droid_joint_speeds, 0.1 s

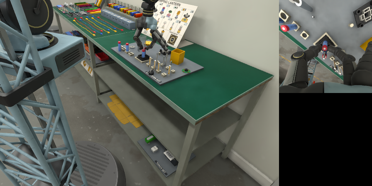R joints 7 39 -18 113 24 33 38, 617 -204 888, -1 4 -100, 18 -98 -5, 16, tips 0 -23 176, 30 126 155, 0 16 175, -30 126 155. Torso joints 536. Camera -335 -523 1288, 75 27 -60, 36 -93 2

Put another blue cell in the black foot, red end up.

[0.00, 0.00, 0.00, 0.00, 0.00, 0.00, 0.00, 0.78, 0.000, -0.011, -0.006, 0.000, 0.000, 0.000, 0.000, 0.027, 0.000, 0.000, 0.000, 0.000, 0.000]
